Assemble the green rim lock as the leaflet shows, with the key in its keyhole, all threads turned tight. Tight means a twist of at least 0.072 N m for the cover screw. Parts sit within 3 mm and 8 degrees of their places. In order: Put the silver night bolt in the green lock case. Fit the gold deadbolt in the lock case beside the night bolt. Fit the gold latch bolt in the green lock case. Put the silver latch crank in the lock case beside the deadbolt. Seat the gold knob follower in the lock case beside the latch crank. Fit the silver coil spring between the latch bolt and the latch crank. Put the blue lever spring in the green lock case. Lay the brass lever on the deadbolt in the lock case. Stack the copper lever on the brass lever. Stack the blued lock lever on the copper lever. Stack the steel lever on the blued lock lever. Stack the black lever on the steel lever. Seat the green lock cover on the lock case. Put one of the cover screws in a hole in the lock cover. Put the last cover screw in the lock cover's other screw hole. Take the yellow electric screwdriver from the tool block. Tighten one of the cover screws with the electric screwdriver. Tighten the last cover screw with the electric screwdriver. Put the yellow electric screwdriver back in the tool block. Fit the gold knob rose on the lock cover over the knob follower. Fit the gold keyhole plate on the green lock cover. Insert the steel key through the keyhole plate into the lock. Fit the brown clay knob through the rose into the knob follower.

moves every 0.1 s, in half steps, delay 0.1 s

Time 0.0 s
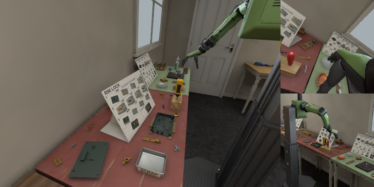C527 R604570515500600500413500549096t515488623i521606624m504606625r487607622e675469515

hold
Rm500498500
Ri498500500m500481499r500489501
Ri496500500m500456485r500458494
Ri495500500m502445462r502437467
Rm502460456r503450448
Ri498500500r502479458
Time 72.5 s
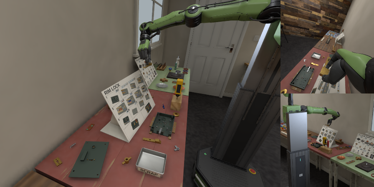C527 R510548443526595482460494409012t515528624i515565626m506545563r490543556e569485455

B544500500
B533500500
B522500500
hold
hold
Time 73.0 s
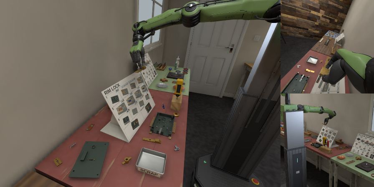C527 R502549426526595482460494409012t515528624i515565626m506545563r490543556e562485441

hold
R500534496500512500500 B501500500
R497572482501524498500
R497596473501530498500
R499598474502534501500
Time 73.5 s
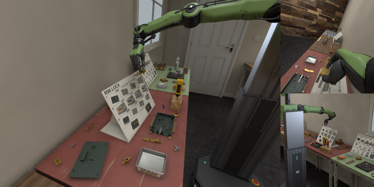C527 R502558425525595480450495413012t515528624i515565626m506545563r490543556e564488444

R506598478502538501500
R511596476500540500500
R514590471500540500500
R514584467500540500500
R515576470502542501500
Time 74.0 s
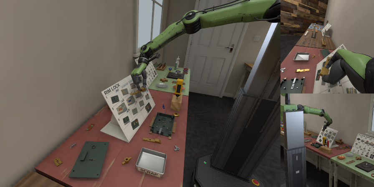C527 R504582418518595473425496434012t515528624i515565626m506545563r490543556e569496450

R518568473502542501500
R520560472500540500500
R520554472500540500500
R519546474500540500500
R520540477500540500500
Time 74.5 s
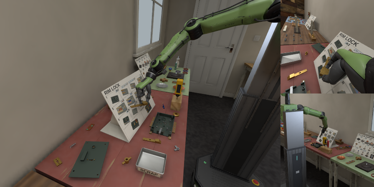C527 R509600410507595469405496469012t515528624i515565626m506545563r490543556e575504454

R521534480497540501500
R522530482497540501500
R520524481499540502500
R521520484499540502500
R521516484497540501500
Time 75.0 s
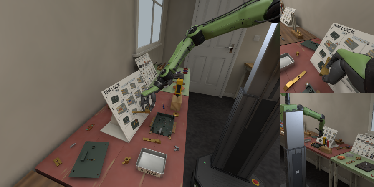C527 R513607405496594467400496500012t515528624i515565626m506545563r490543556e581513455

R520512489497540501500
R519510490499540502500
R520508493500538500500
R520508493497538501500
R520506493497540501500
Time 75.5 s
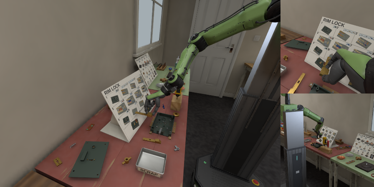C527 R518610403484594469408497538012t515528624i515565626m506545563r490543556e586521454

R519504495500540500500
R519502495500540500500
R520504498500540500500
R520504498498540499500
R520504498498540499500
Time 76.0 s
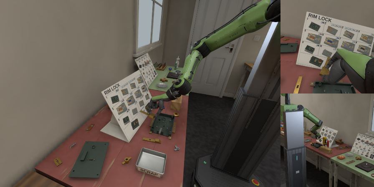C527 R522611402475594476425497566012t515528624i515565626m506545563r490543556e590530449

R521502496500540500500
R521502496501540498500
R522504494501540498500
R522506494501540498500
R523506492501540498500
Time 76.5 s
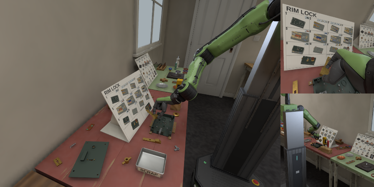C527 R528613402468594487456498590012t515528624i515565626m506545563r490543556e594539440

R521506491501540498500
R523508488502540497500
R522508485502538497500
R522508482503538495500
R522510482505538496500
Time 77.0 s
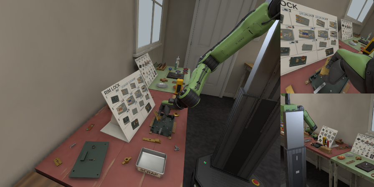C527 R533615399468595500489497599012t515528624i515565626m506545563r490543556e595545427

R522512478505536496500
R518508480505530496500
R514506483505522496500
R509504492502512497500
hold
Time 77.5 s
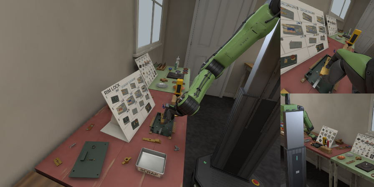C527 R538617395473596509512494599012t515528624i515565626m506545563r490543556e595548415

Rt503518495
R500498500500500500500
R501498498500502500500
R501500494500506500500
R503502490501510498500
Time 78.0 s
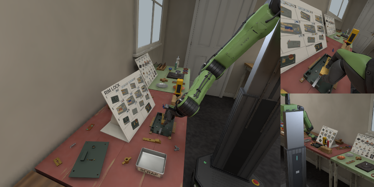C527 R538617395473596510513493599012t516528624i515565626m506545563r490543556e595548414

R505504482502518497500
R509508475503524495500
R513514469504526493500
R515520470502524492500
R512524479501516494500
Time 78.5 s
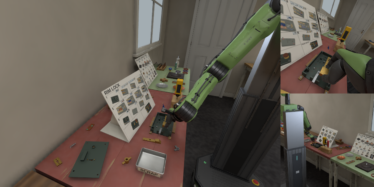C527 R540620390479596517530490595012t517528624i515565626m506545563r490543556e592547399

R504526493498506496500
R502520501
R502514501
hold
hold
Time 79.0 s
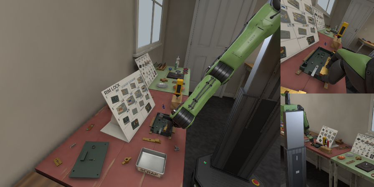C527 R541626388483597516534490593012t517528624i515565626m506545563r490543556e592546394

R498498499
Rt501518495
hold
hold
hold
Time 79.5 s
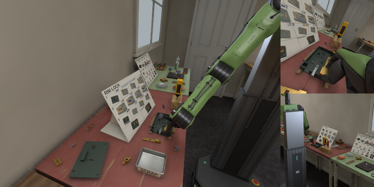C527 R541626388483597516534491593012t516528624i515565626m506545563r490543556e592546394

R499500502499496497500
R500500504499492495500
R501500505499492497500
R502502504
R501502503
hold
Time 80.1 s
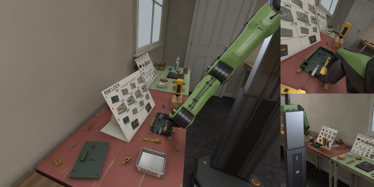C527 R541626389484598515530490595012t516528624i515565626m506545563r490543556e592547396

R501500498t500518495i503481494
hold
R503502499
hold
hold
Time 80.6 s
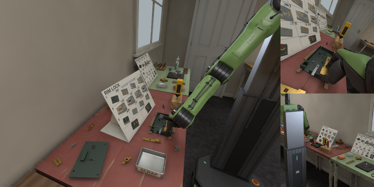C527 R541627389484598515530491595012t515528624i516565626m506545563r490543556e592547396

R500500500
hold
R500500500500500500500
R500502500
hold
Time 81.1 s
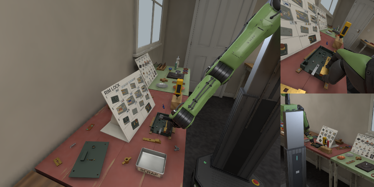C527 R541627389484598514530491595012t515528624i516565626m506545563r490543556e592547395

R500502500
R500502500
R500504500498500499500
R500506500
hold
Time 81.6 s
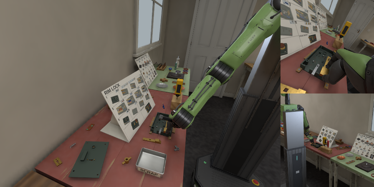C527 R541627389484598514530491595012t515528625i516565626m506545563r490543556e592546395

R500506500
hold
hold
R501500498500500500500
R501494498
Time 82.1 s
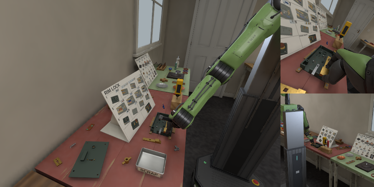C527 R541627389484598514530491595012t515528625i516565626m506545563r490543556e592546395

R501490498502500501500t503519494
R500486500
hold
R500494500
hold
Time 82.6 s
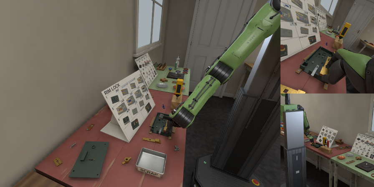C527 R541625389484597515530490595012t516528624i516565626m506545563r490543556e592547396

hold
Rt501518495
hold
hold
R501500498500502500500
R502502497501504503500
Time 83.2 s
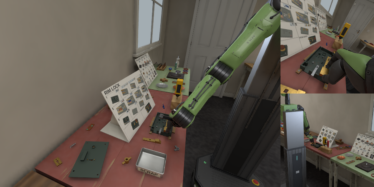C527 R541625389484597515531490595012t516528625i516565626m506545563r490543556e592547396

R502502497501504503500
R502502501
R501502503
R499502502
R499502502500500500500
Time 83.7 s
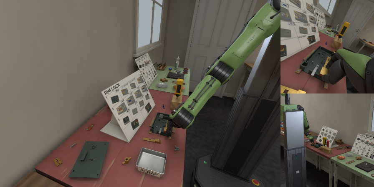C527 R541626389483597516532490594012t516528625i516565626m506545563r490543556e592546395

R502500501
R503500499
R505500499
R504500498
R501500498
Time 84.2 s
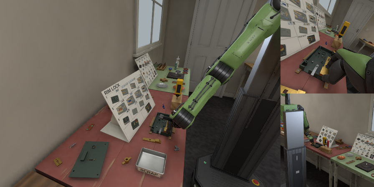C527 R542627389483597516532491594012t516528625i516565626m506545563r490543556e592547395

R498500499
R498500499
R499500502500500500500
R500502500
hold
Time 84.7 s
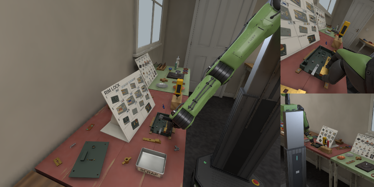C527 R541627389483597515532491594012t516528625i516565626m506545563r490543556e592546394

R501502498
R502504501500500500500
R502504501
R500504500
hold
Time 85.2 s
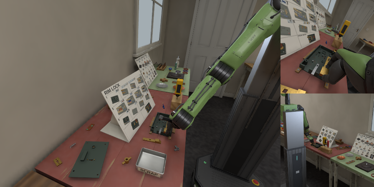C527 R541628389484598515533491594012t516528625i516565626m506545563r490543556e592546394

R501500498500500500500
hold
hold
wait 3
R502502501
R502506501
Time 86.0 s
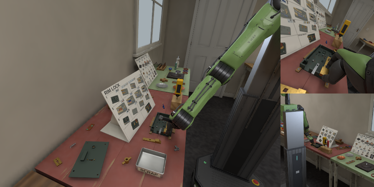C527 R542629389484598515533491594012t516528625i516565626m506545563r490543556e592546394

R500508500498500499500
R500506500
R500506500
R500506500
hold
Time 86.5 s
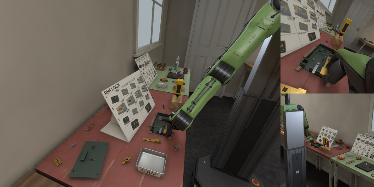C527 R542631389484598514533492594012t516528625i516565626m506545563r490543556e591545392

R501502498499500502500
hold
R500498500500500500500
R500498500
hold
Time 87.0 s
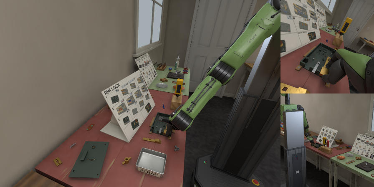C527 R541631389484598513533493594012t516528625i516565626m506545563r490543556e591545392

Rt502514497i502486496
Rt500505499i500495499
Rt500499500i500501500
Rt500498500i500502500
Rt500497500i500503500
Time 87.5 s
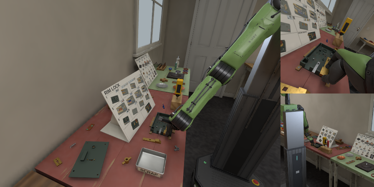C527 R541631389484598513533493594014t516526625i516567626m506545563r490543556e591545392

Rt500496500i500504500
Ri500504500m500499505r500498504
Ri500505500m500498507r500499505
Ri499505500m500498508r500499505
Rt499500500m500500503r500499506
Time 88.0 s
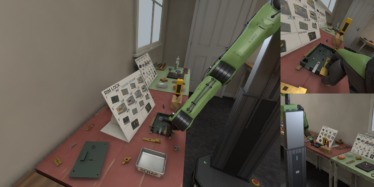C527 R541631388484598513533493594018t516523625i516569625m506543570r490541561e591545392

Ri499505500m500500502
R501496503m500500502
R501490503502500501500i499506500m500500502r500500502
R501482503503500502500m500500502r500500501
R501474503504500500500m500501502
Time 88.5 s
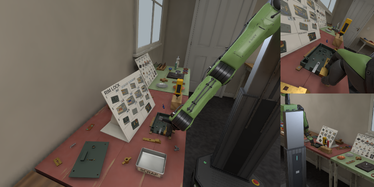C527 R541629389483598514533492594020t515523625i515573625m506543573r490540566e592546393

R502470501504500500500
R501468498504500500500i500498501
R501480498i500497500
R500492500502500501500
Ri500498500
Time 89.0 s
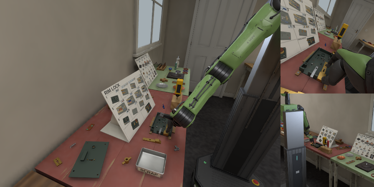C527 R542623389483597517533489594020t515523625i515572625m507543574r490540566e592547397

hold
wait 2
R499500502500498500500t500502500i500498500
R497500505500496500500
R496500511500494500500i500498500
R493500517500492500500
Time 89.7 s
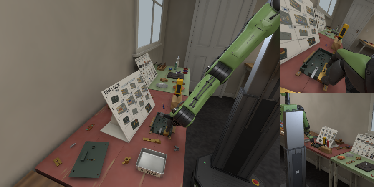C527 R541623390482597517531489595018t515524625i515570626m507543574r490540566e592547398

R487500527500484500500
R480500539500478500500
R474498554501468498500
R470494561501462498500
R469490563503460499500
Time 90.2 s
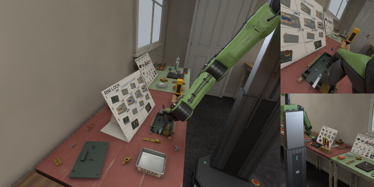C527 R535623400480597513509489599017t515524625i515570626m507543574r490540566e593547412

R472488558504460498500
R475486552505460499500
R477484549505460499500
R479482545506460497500
R481480542508460498500
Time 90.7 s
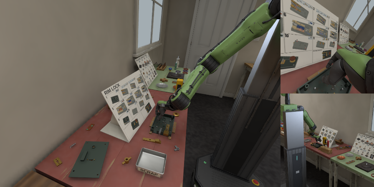C527 R528619415478597509470484594017t515524625i515570626m507544574r490540566e593543430

R484480537508460498500
R486480533508460498500
R486480529509460496500
R487480527509460496500
R489482524507460495500
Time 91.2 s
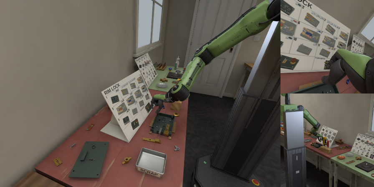C527 R524614422478597509441480578017t515524625i515570626m507544574r490540566e591534445

R491482520507460495500
R493482517507460495500
R493484517508460493500
R494486515507460492500
R494488515507462492500
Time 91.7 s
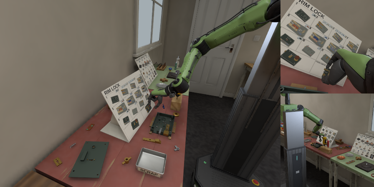C527 R522610426481598508417479551017t515524625i515570626m507544574r490540566e588521455

R492488514505462491500
R492488514503460490500
R488488514501462489500
R484488516499466490500
R479488516499472490500
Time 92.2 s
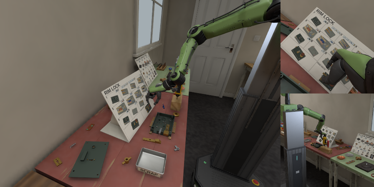C527 R519607430486599505403486520017t515524625i515570626m507544574r490540566e581506459

R481490512498480492500
R489494507
hold
R500498500500500500500
hold
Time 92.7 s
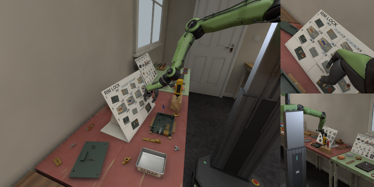C527 R517606432490599503401489511017t515524625i515570626m507544574r490540566e577501458

R501500498
B498500506
B495500517
B492500531
R501498498 B489500542
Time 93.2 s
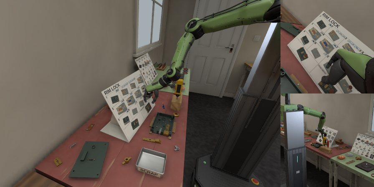C527 R516606426490599502401489507017t515524625i515570626m507544574r490540566e576501455

B487499553
B484499563
R501500498500498500500 B482499571
R501500498 B480499576
B480498580
